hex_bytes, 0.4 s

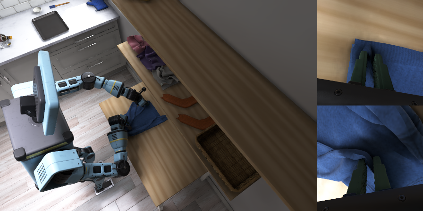R -254 1403 648, 22 93 30, -26 35 -90, 13. L -109 1408 835, 48 86 17, 50 -11 -86, 12. Base. Camera 2236, -1 87 50, 100 1 0

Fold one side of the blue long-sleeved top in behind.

8077FA7EB800800800C097E982B823800800800C55800800800
